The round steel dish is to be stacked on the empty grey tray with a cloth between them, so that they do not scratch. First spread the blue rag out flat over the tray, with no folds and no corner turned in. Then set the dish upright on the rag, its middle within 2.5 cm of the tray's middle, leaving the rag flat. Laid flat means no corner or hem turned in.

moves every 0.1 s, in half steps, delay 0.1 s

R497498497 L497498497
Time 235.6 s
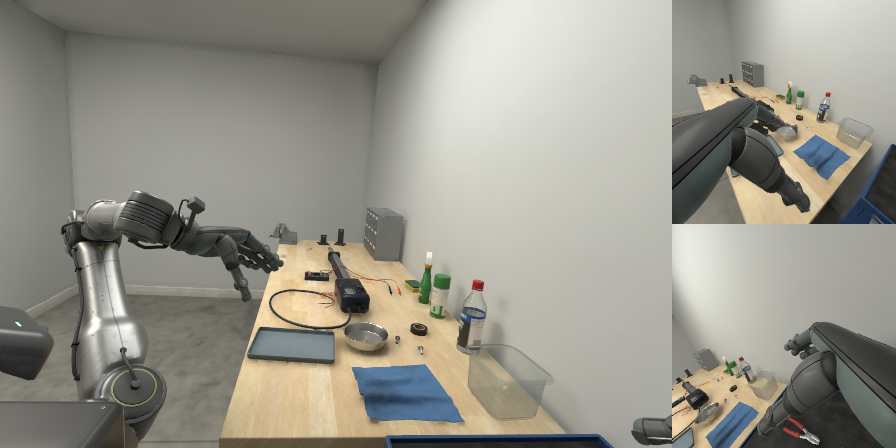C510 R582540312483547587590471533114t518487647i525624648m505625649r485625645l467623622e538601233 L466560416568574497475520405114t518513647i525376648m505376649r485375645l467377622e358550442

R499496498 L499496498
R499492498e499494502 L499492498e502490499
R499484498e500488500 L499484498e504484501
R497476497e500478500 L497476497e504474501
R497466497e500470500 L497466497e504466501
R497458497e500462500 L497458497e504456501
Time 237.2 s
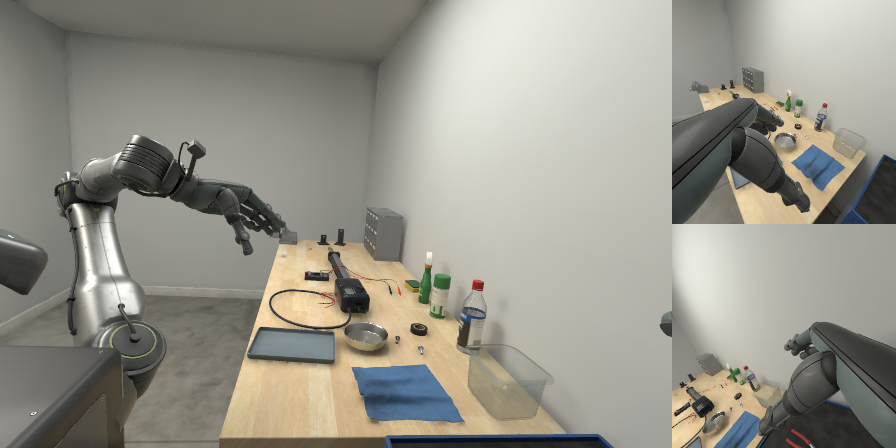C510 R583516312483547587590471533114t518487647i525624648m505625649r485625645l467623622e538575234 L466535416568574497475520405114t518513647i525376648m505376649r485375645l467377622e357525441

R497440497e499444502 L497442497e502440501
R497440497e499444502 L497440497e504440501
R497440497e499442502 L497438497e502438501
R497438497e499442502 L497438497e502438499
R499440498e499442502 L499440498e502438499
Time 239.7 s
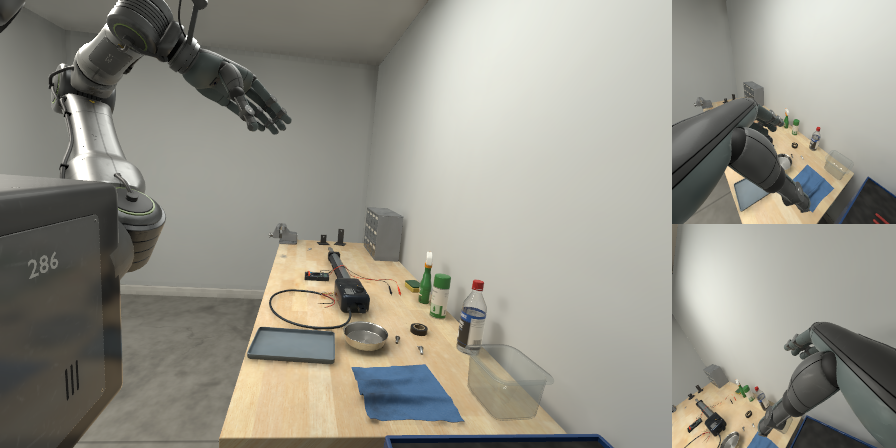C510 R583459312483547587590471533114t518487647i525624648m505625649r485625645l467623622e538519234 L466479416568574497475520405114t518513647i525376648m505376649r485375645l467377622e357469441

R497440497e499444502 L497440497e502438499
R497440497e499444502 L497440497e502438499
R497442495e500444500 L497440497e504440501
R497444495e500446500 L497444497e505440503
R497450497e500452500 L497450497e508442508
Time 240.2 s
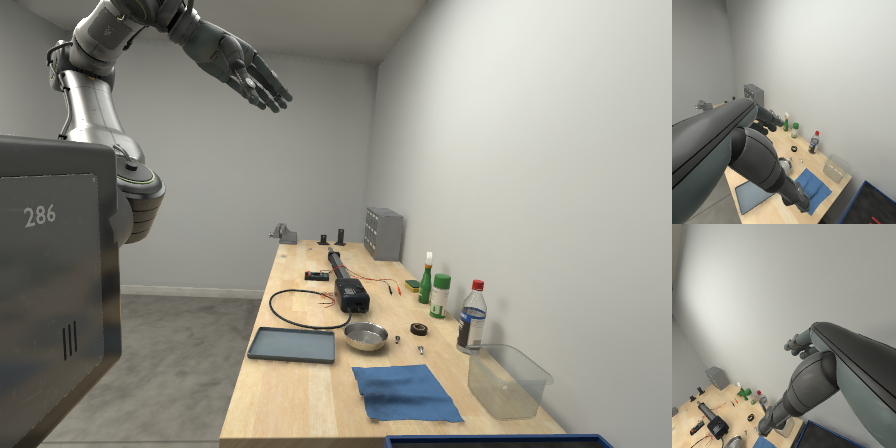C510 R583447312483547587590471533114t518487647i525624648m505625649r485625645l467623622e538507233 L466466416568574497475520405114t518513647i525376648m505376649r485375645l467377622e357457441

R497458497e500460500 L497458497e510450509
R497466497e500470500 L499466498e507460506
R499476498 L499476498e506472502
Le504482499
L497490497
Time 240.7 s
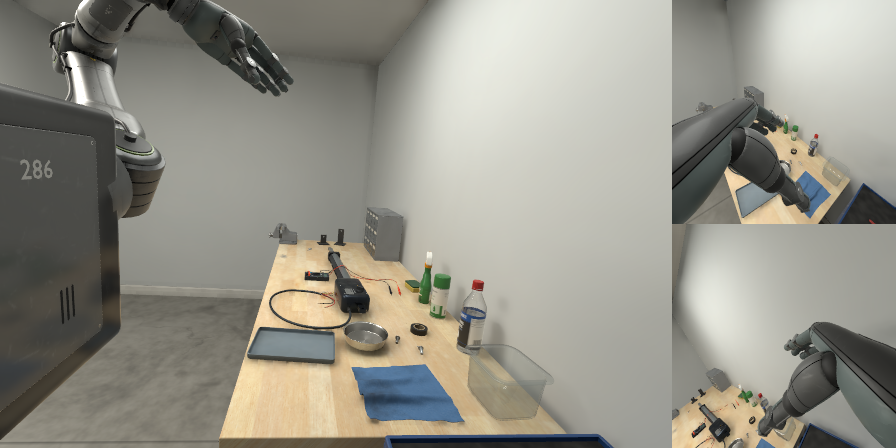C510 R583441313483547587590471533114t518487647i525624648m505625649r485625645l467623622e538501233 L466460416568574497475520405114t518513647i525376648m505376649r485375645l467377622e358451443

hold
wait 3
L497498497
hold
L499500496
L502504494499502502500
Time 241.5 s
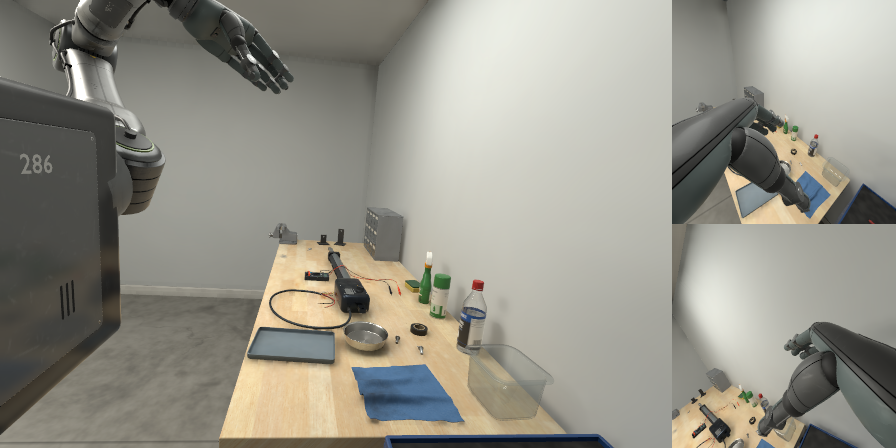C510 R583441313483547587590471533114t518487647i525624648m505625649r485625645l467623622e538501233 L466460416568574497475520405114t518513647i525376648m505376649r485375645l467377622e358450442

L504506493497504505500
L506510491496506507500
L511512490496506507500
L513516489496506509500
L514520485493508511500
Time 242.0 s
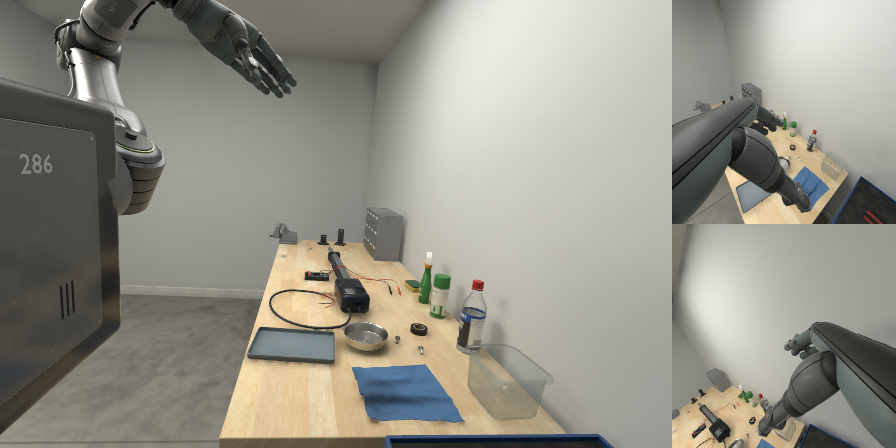C510 R583441313483547587590471533114t518487647i525624648m505625649r485625645l467623622e538501233 L468463415564576494471516406114t518513647i525376648m505376649r485375645l467377622e360449443

L515522483493510513500
L517526482490510514500
L519528482490512514500
L522532481488512515500
L523534477487514517500
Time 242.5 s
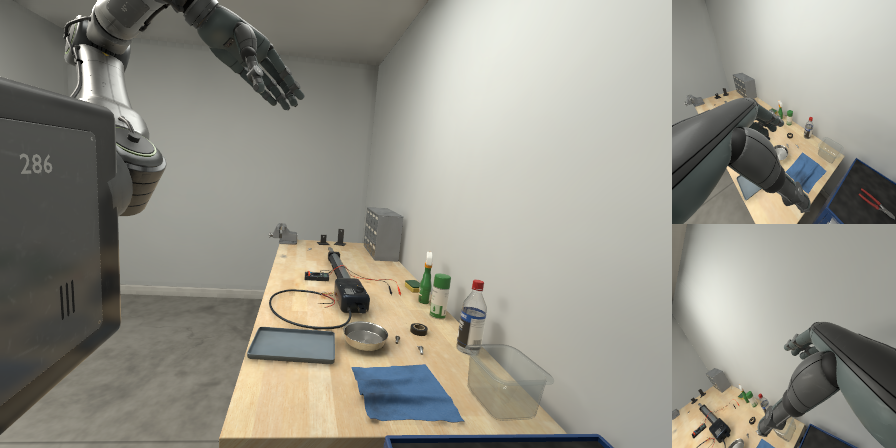C510 R583441313483547587590471533114t518487647i525624648m505625649r485625645l467623622e538501233 L472468412556581484463507407114t518513647i525376648m505376649r485375645l467377622e365447445

L523536475485514519500
L522538473485514519500
L522540471482514520500
L522542471482516520500
L522544471480516522500
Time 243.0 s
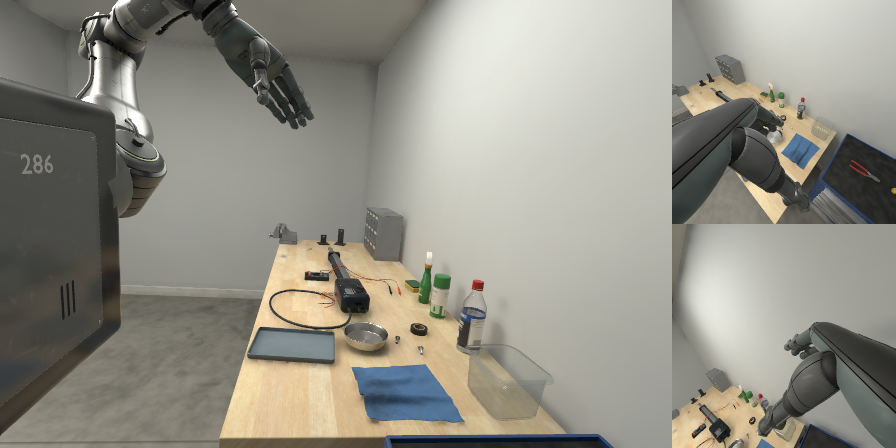C510 R583441313483547587590471533114t518487647i525624648m505625649r485625645l467623622e538501233 L477477406542585470455491411114t518513647i525376648m505376649r485375645l467377622e371444447

L523546469478516521500
R497498497 L523546469476516521500
L521546466472516521500
L521546466472516521500
L519546466470514521500
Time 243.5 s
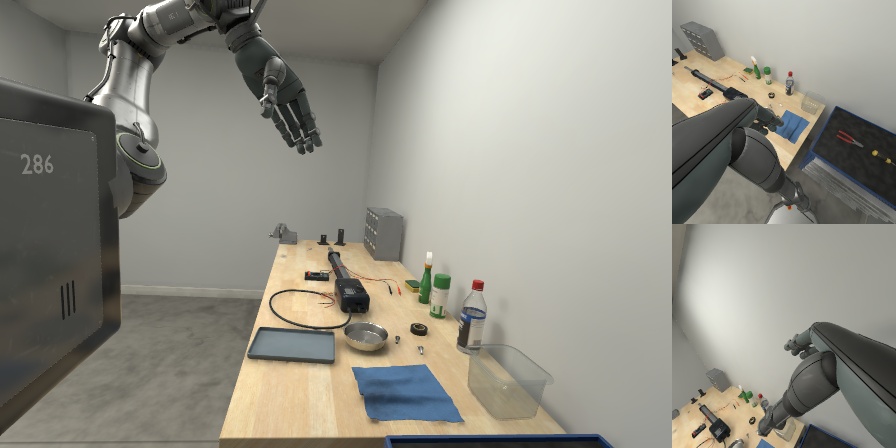C510 R583441313483547587590471533114t518487647i525624648m505625649r485625645l467623622e538501233 L481486400525584452448470420114t518513647i525376648m505375649r485375645l467377622e381443452

L519546466468514520500
L520544464466512520500
L519544466466510520500
L521542468464508518500
L521540468462508517500
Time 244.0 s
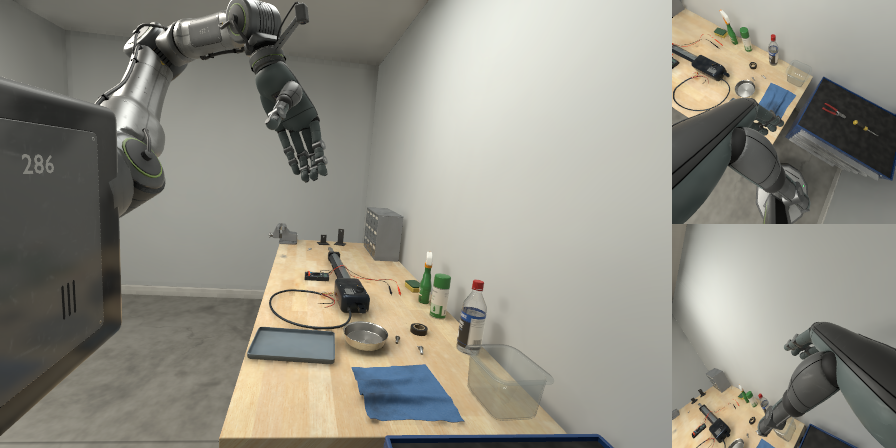C510 R583441313483547587590471533114t518487647i525624648m505625649r485625645l467623622e538501233 L485495392509573432448445435114t518513647i525376648m505375649r485375645l467377622e392444456

L522540471461506517500
L523538475461504517500
L525538477461500517500
L525536482459496516500
L524536486459494514500
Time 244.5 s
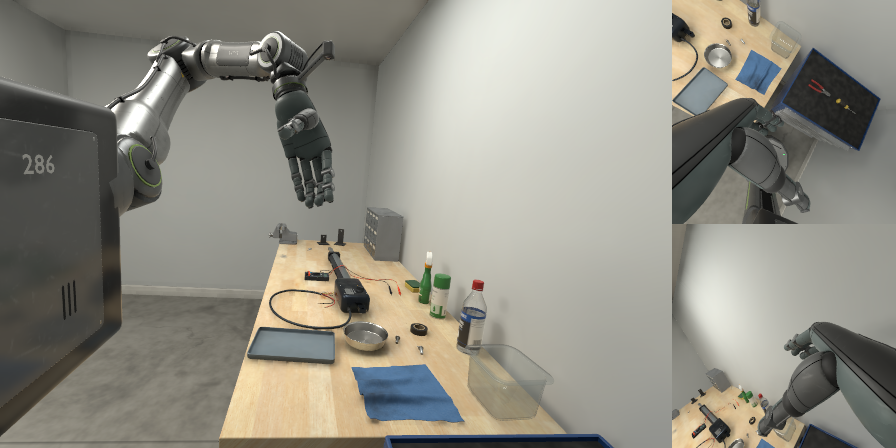C510 R583441313483547587590471533114t518487647i525624648m505625649r485625645l467623622e538501233 L490502387500552414454424454114t518513647i525376648m505375649r485375645l467377622e401448462

L527536491459492514500
L530536497459488514500
L532538502460486512500
L533540507460482512500
L532542513462480511500
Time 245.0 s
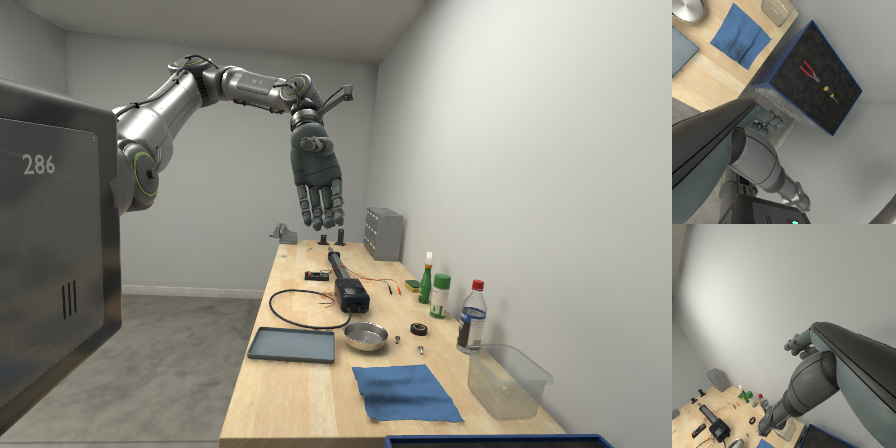C510 R583441313483547587590471533114t518487647i525624648m505625649r485625645l467623622e538501233 L497509385502525403464410476114t518513647i525376648m505375649r485375645l467377622e409456468

L534544521462476511500
L538546529462470513500
L548542539455460515500
L563532552443446520500e499576535
L576512565431434525500e490598539
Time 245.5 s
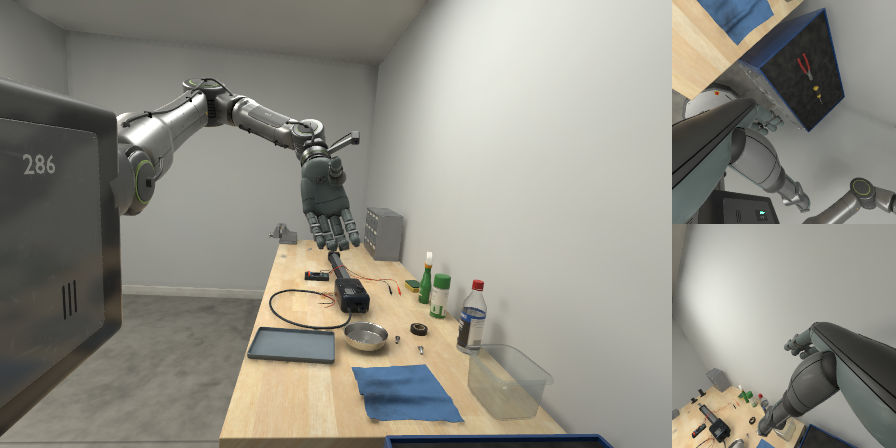C510 R583441313483547587590471533114t518487647i525624648m505625649r485625645l467623622e538501233 L508516391523496403476403499114t518513647i525376648m505375649r485375645l467377622e411469474

L582494575424428530500e485604535
L581482583419428534500e481610532
L577480591416432536500e482612528
L570486595413436539500
L564498602411440539500
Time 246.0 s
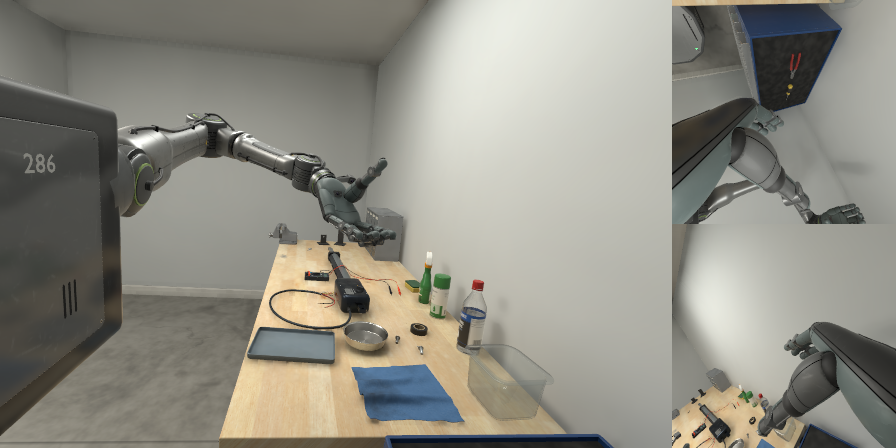C510 R583441313483547587590471533114t518487647i525624648m505625649r485625645l467623622e538501233 L527513409568461438488411543114t518513647i525376648m505375649r485375645l467377622e408490481

L557512604409444540500
L551528606409448540500
L544542607409450540500
L539556605411452541500
L533568604413454541500
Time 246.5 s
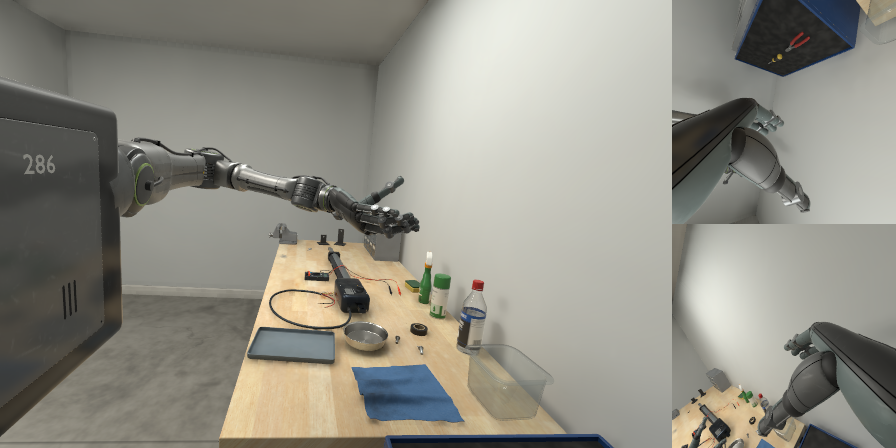C510 R583441313483547587590471533114t518487647i525624648m505625649r485625645l467623622e538501233 L541519433592462493484448584114t518513647i525376648m505375649r485375645l467377622e406513483

L528580598415456542500
L523592593417458540500
L517602583419460541500
L510610573421462541500
L503616559421464541500
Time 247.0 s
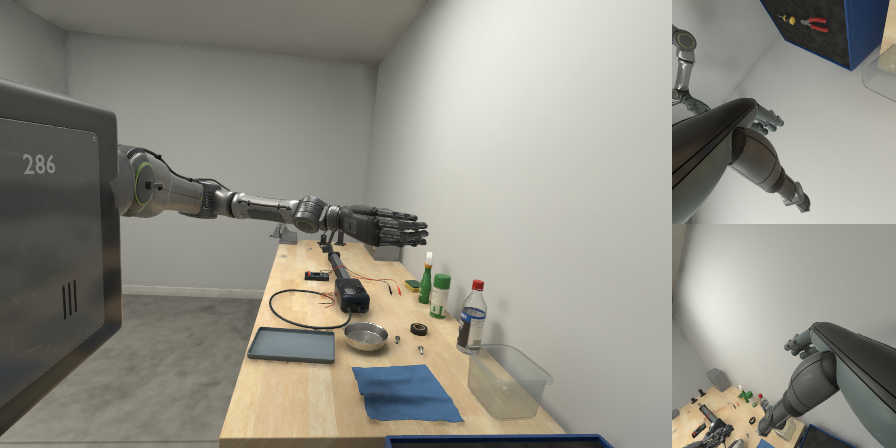C510 R583441313483547587590471533114t518487647i525624648m505625649r485625645l467623622e538501233 L547539454594497534466494594114t518513647i525376648m505375649r485375645l467377622e405534480

L499620543423468542500
L495620528425472540500
L491618512428474539500
L490616499432478538500
L487612488435480537500
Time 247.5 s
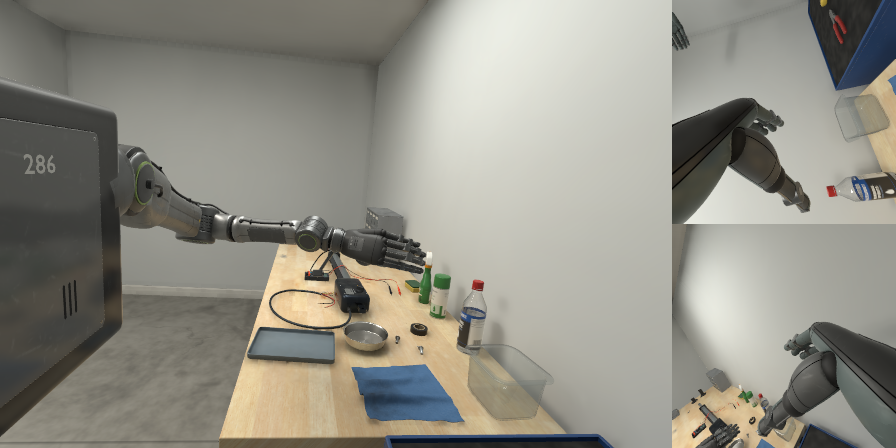C510 R583441313483547587590471533114t518487647i525624648m505625649r485625645l467623622e538501233 L546565461581542541446527579114t518513647i525376648m505375649r485375645l467377622e406550475

L486610482438482538500
L481608476443484537500
L477606475449486536500
L473604476457488536500
L468598481468492535500
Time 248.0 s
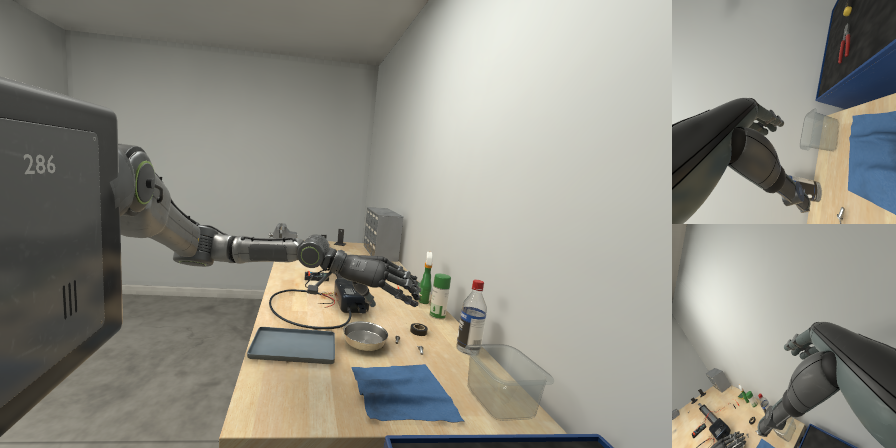C510 R583441313483547587590471533114t518487647i525624648m505625649r485625645l467623622e538501233 L543589457563573527429538559114t518513647i525376648m505375649r485375645l467377622e407563469

L464592488479494534500
L459584498487496532500
L458576503494498530500
L458568510501500527500
L460560510504502524500
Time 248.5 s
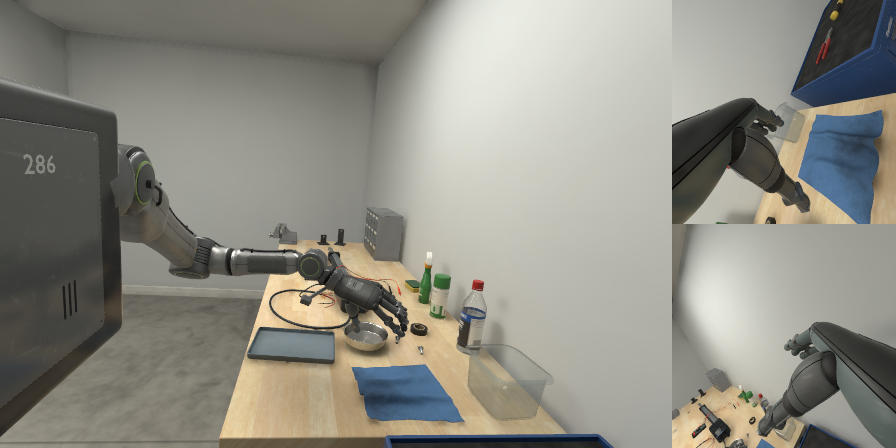C510 R583441313483547587590471533114t518487647i525624648m505625649r485625645l467623622e538501233 L535607456545587521421528554114t518513647i525376648m505375649r485375645l467377622e407569466

L462552511507502520500
L466544512506502518500
L468536510507504514500
L473528509505504512500
L478522507504502509500
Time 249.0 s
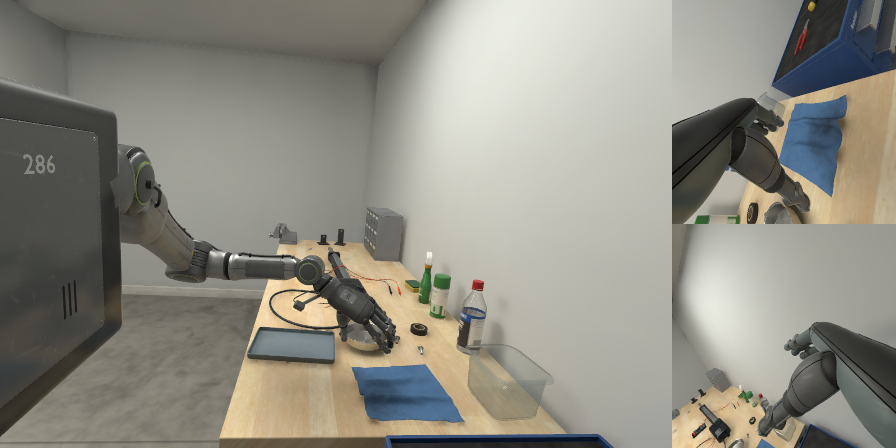C510 R583441313483547587590471533114t518487647i525624648m505625649r485625645l467623622e538501233 L528616459535591524419516557114t518513647i525376648m505375649r485375645l467377622e405570465

L484514504
L489508501503500505500
hold
hold
hold
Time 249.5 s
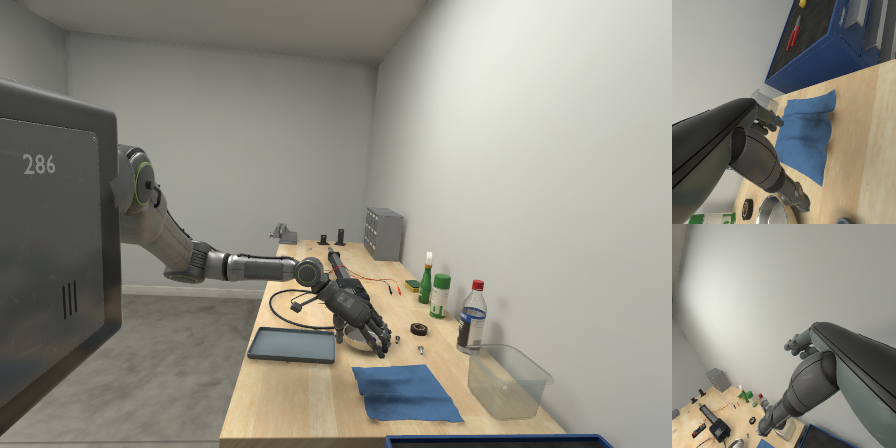C510 R583441313483547587590471533114t518487647i525624648m505625649r485625645l467623622e538501233 L526619460532591525419512557114t518513647i525376648m505375649r485375645l467377622e405570464

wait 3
L497494497
hold
hold
L497496497
hold
hold
L499500498498500501500t500498501i500503501m500503500r500503500l500502501
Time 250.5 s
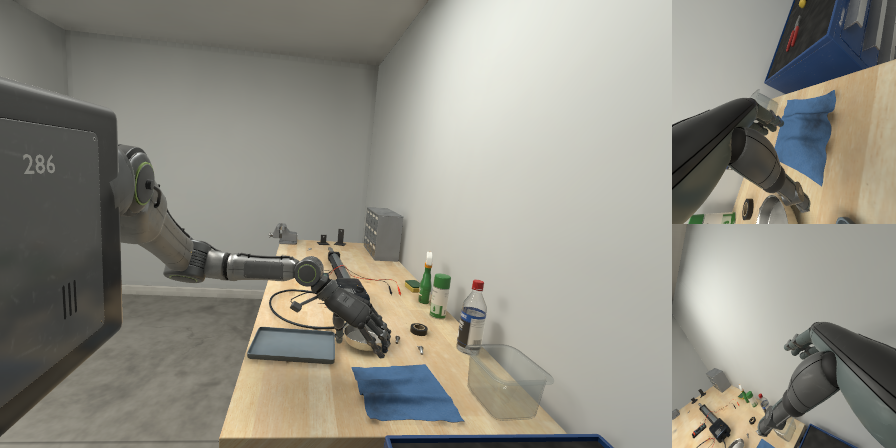C510 R583441313483547587590471533114t518487647i525624648m505625649r485625645l467623622e538501233 L526618460532591525419512557114t518513647i525376648m505375649r485375645l467377622e404570465

L502504501495500505500t500494501i500506501m500506500r500506500l500504502
L505512503493500511500t500491501i500509501m500509500r500509500l500506503
L509518506490500514500t500490500i500509500m500510500r500510500l500506503
L511522507488500515500t500490500i500509499m500510500r500510500
L511526507485500519500t500490500i500510500m500510500r500510500l501505502
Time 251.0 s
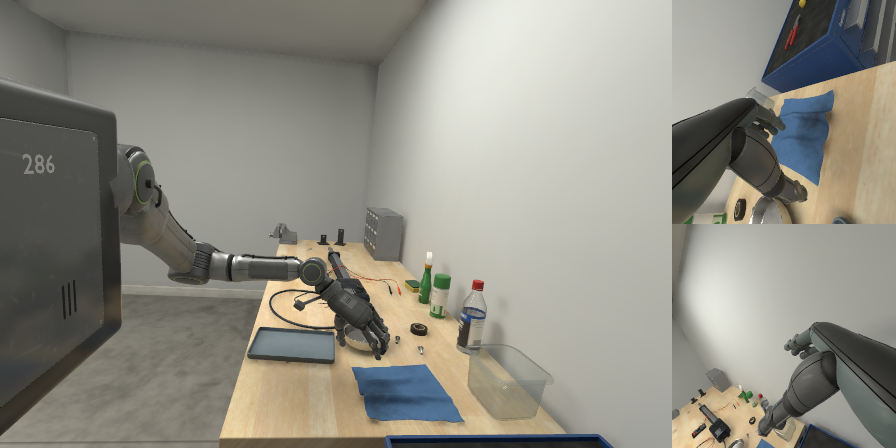C510 R583441313483547587590471533114t518487647i525624648m505625649r485625645l467623622e538501233 L527622461525595520418510556089t518498648i525391649m505390649r485390645l467385627e409572464

L513526507485500519500t500490500i500510500m500511500r500510500l501506503
L512528509484500521500t500489500i500510500m500511500r500510500l500507503
L512528509486500521500t500489500i500510500m500511500r500511500l500508502
L512528509486500521500t500490500i500510500m500510500r500511500l500509501
L512528509487500519500t500491500i500510500m500510500r500511500l500510500
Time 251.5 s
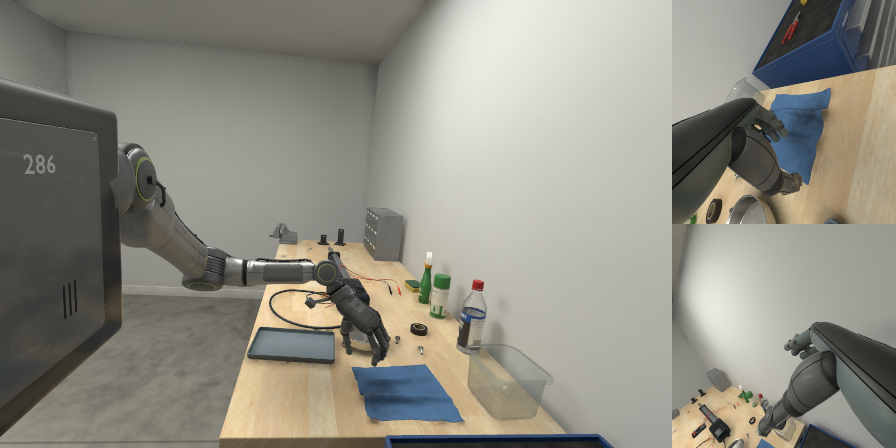C510 R583441313483547587590471533114t518487647i525624648m505625649r485625645l467623622e538501233 L529629463511599509417504556055t518481648i525408649m505408649r485408645l467399630e419575462

L512526509485500519500t500491500r500506500l500509500
L513526507487500517500t500492500i500506500m500505500r500505500l500510500
L511524507488500515500t500497500i500504500m500504500r500504500l500505500
L505520503t500501500i500501500m500501500l500504500
L502518501496500507500t500495499i500504499m500502500l500504500
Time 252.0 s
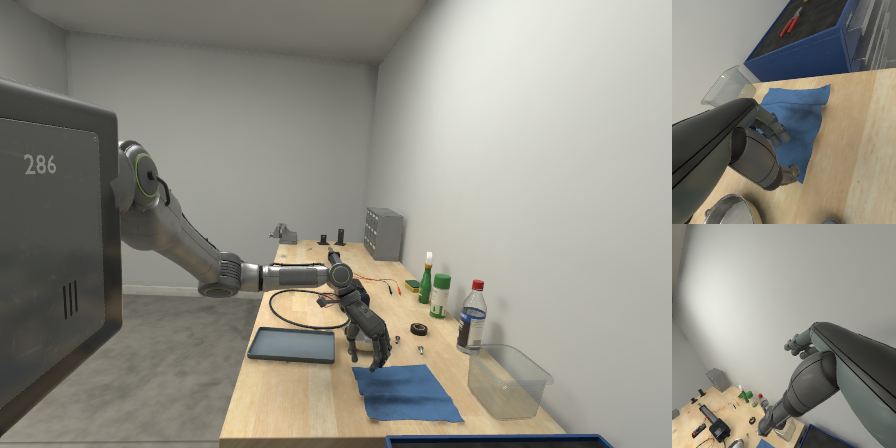C510 R583441313483547587590471533114t518487647i525624648m505625649r485625645l467623622e538501233 L531634464501600501417500556041t518474648i525415649m505415649r485415645l467410630e429576459

L499514498t500499500i500501500l500501500
L501512498t500498500i500502500m500501500l500502500
L498512499500500500500t500501500i500499500
L498512499
L499512498
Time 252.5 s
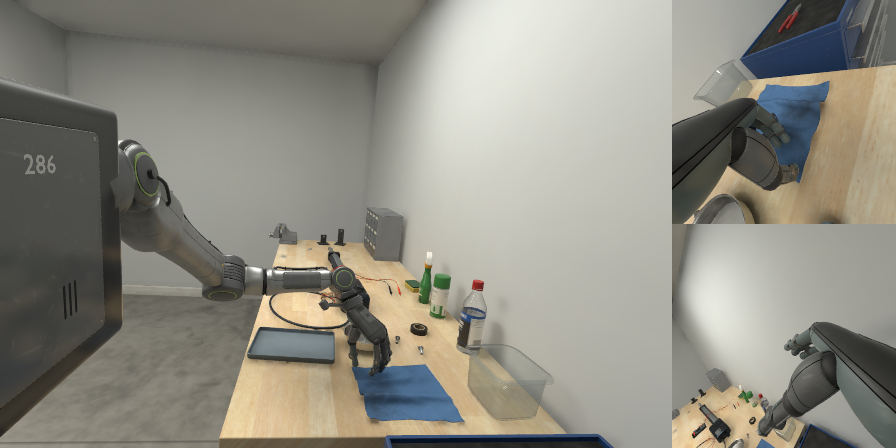C510 R583441313483547587590471533114t518487647i525624648m505625649r485625645l467623622e538501233 L531637464499600500417499556038t518472648i525417649m505416649r485415645l467413630e431578458

L499512498
L499508498
L497506497
hold
hold
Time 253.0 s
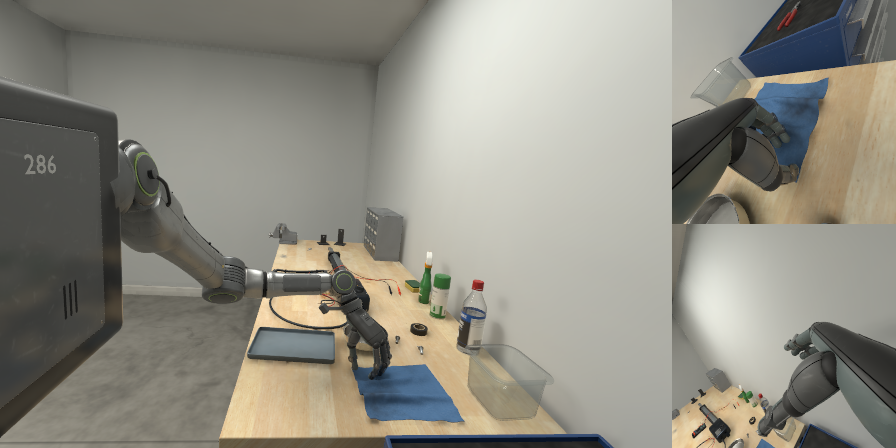C510 R583441313483547587590471533114t518487647i525624648m505625649r485625645l467623622e538501233 L531639464499600500417499556038t518472648i525416649m505416649r485415645l467413630e431579457

hold
hold
L499500498
L499504498
hold
L498504499
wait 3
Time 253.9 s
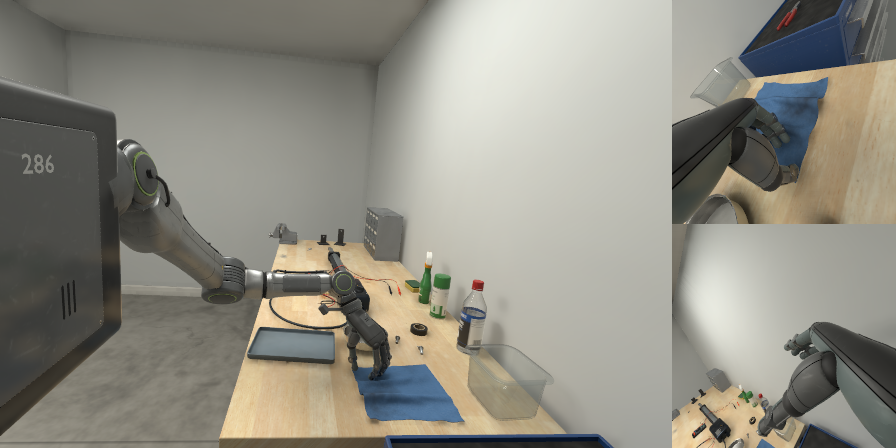C510 R583441312483547587590471533114t518487647i525624648m505625649r485625645l467623622e538501233 L531639464500600500417500556038t518473648i525417649m505416649r485416645l467413630e432579457

L498502499i500499501
Lt499499500i500500501m500501500r500502500l500502500
Lt500495500i500504500m500504500r500505500l500505500
L496502499i500505500m500505500r500505500l500505500
Lt500496500i500505500m500505500r500505500l500505500
Lt500496500i500505500m500505500r500505500l500505500
Lt500496500i500505500m500505500r500505500l500505500
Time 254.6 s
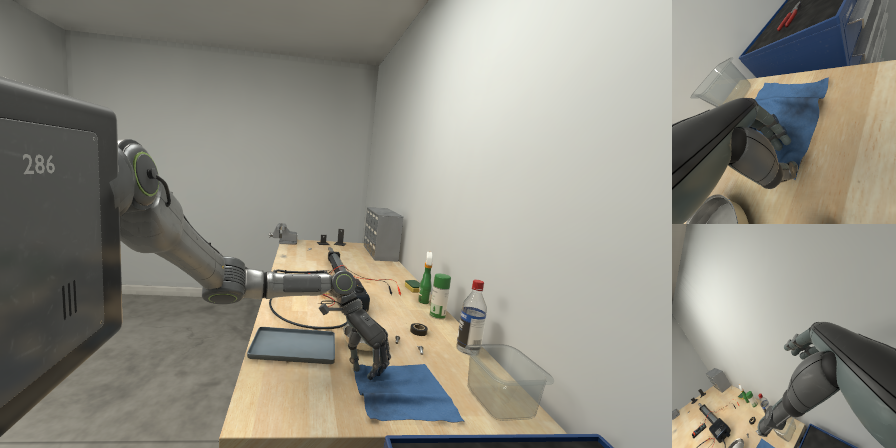C510 R583441312483547587590471533114t518487647i525624648m505625649r485625645l467623622e538501233 L531639464500600500417500556027t518467648i525422649m505423649r485423645l467421630e432579457

Lt500496500i500506500m500505500r500505500l500506500
L496502499t500496500i500506500m500505500r500505500l500506500
Lt500496500i500506500m500505500r500505500l500506500
Lt500496500i500506500m500505500r500505500l501506500
Lt500496500i500506500m500505500r500505500l501506500
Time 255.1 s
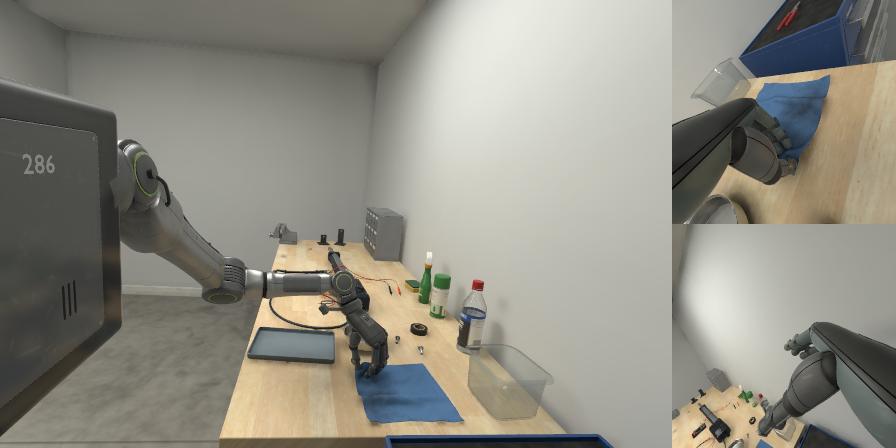C510 R583441312483547587590471533114t518487647i525624648m505625649r485625645l467623622e538501233 L531639464500600500417500556011t518461648i525432650m505432649r485432645l467431630e432579457

Lt500496500i500506500m500505500r500505500l500506500
Lt500496500i500507500m500505500r500505500l500506500
Lt500495500i500507499m500505500r500505500l500506500
Lt499495500i500507498m500505500r500505500
Lt500495500m500505500r500505500
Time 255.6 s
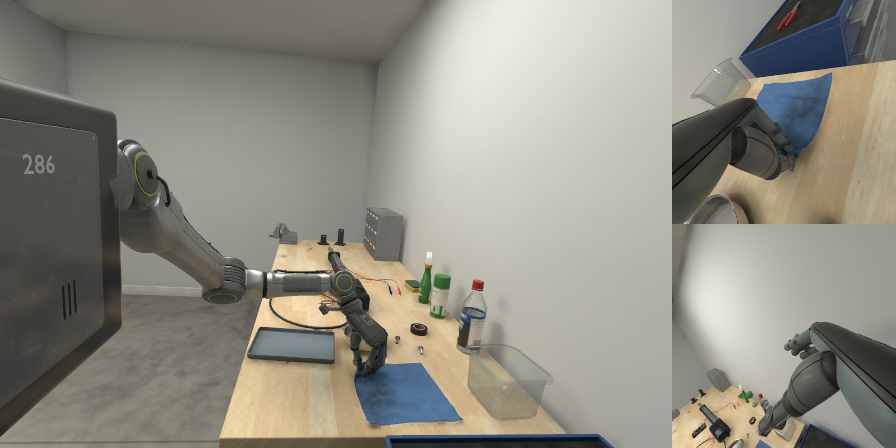C510 R583441313483547587590471533114t518487647i525624648m505625649r485625645l467623622e538501233 L531639464500600500417500556000t518456648i525439650m505439649r485439645l467440630e432579457

Lt500497500i500502500m500502500
Lt501485495i499509497m500503498
Lt503473489i498516494m500507496
Lt504464483i497521491m501509495
L498500499
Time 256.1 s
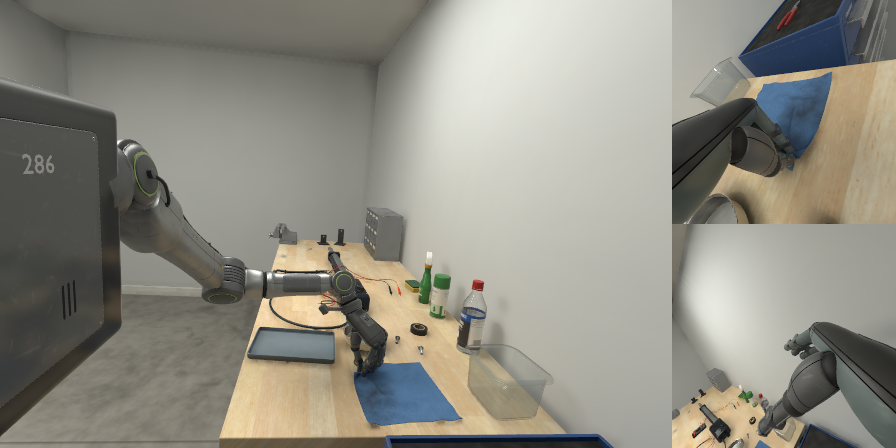C510 R583441313483547587590471533114t518487647i525624648m505625649r485625645l467623622e538501233 L531639464499600500417499556000t518454648i526440650m505442649r485442645l467440630e432579457

L496494499t504464483i497521490m501509495
L496484499i495520491
L494468498
L494452500503500503500i497522490
L489446501506500510500
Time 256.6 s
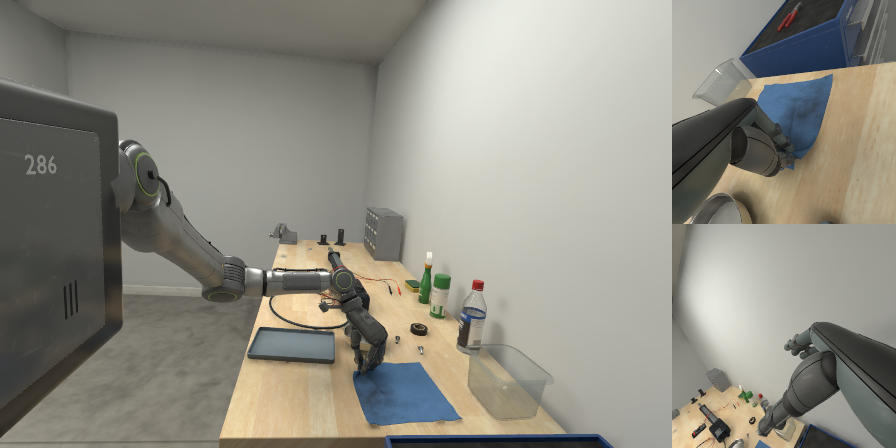C510 R583441313483547587590471533114t518487647i525624648m505625649r485625645l467623622e538501233 L530636464499600501417499556000t518453648i526439650m505442649r485442645l467440630e431577458

L484446504510498515500
L484456504512498518500
L484466504510498515500
L489478501507500512500
hold
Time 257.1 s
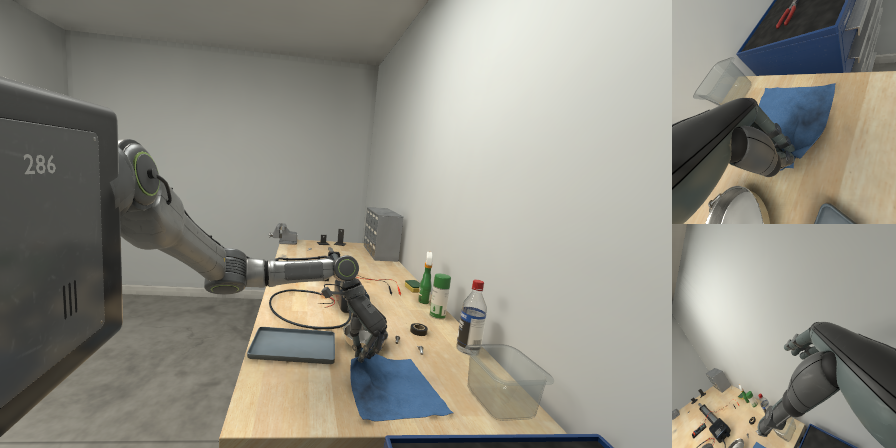C510 R583441313483547587590471533114t518487647i525624648m505625649r485625645l467623622e538501233 L528628466489599507417487555000t517453648i526439650m505442649r485442645l467440630e432573461

hold
hold
hold
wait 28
L483498502500496500500
L463498507502494501500
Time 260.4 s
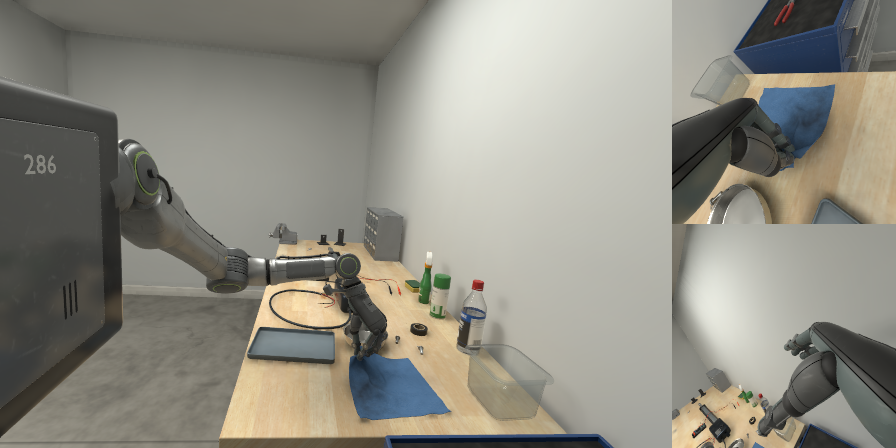C510 R583441313483547587590471533114t518487647i525624648m505625649r485625645l467623622e538501233 L527628466488599508418486555000t517452648i526439650m505442649r485442645l467440630e432573461

L434498516501490502500
L408498526503488503500
L392498532503486505500
L383498535503486505500
L380498539501488504500
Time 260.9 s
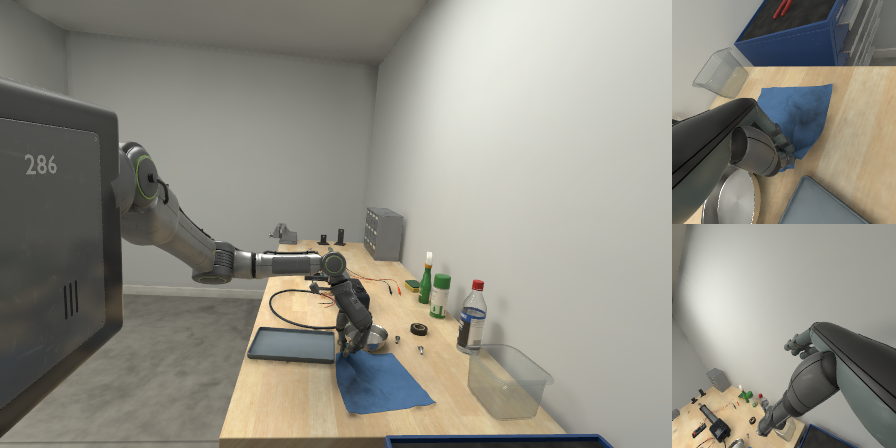C510 R583440313483547587590471533114t518487647i525624648m505625649r485625645l467623622e538501233 L513628470485599508414483548000t517452648i526439650m505442649r485442645l467440630e415567467

L380498539501490504500
L380498541501492504500
L382498541501494504500
L381498543501494504500
L381498545503496505500
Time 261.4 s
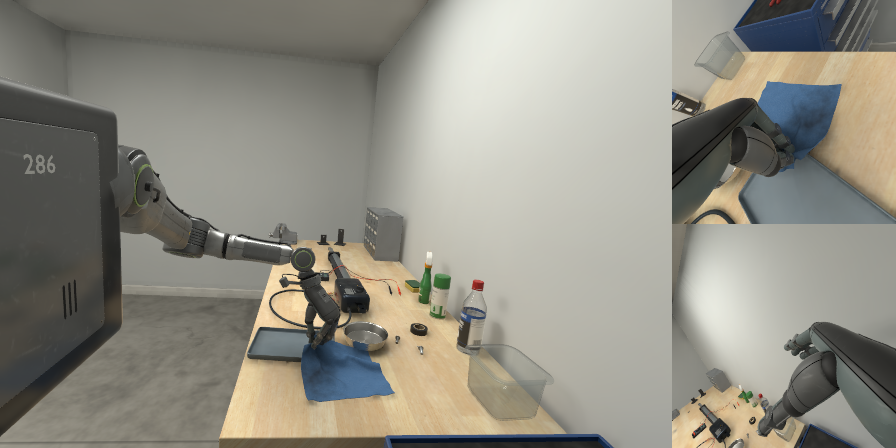C510 R583441313483547587590471533114t518487647i525624648m505625649r485625645l467623622e538501233 L490628478482598508412481543000t517452648i526439650m505442649r485442645l467440630e395550474

L382498548504496507500
L384498548504498509500
L384498548504498509500
L384498548503500511500
L386498549505500512500
